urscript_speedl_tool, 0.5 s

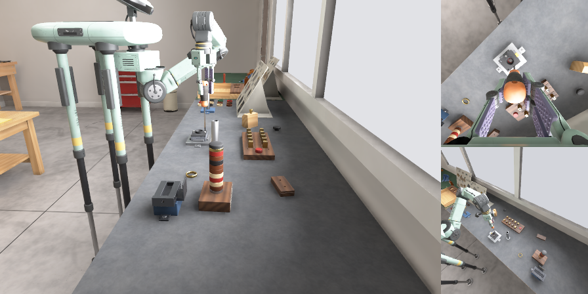R -62 201 1158, 0 100 0, 68 0 73, 31. Base. Camera 417, 0 36 93, 100 0 0

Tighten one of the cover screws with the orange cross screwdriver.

speedl(in_tool([0.003, 0.001, -0.001, -0.01, 0.01, -2.13]), a=5)
rq_move(209)
set_base([0.000, 0.000, 0.000])
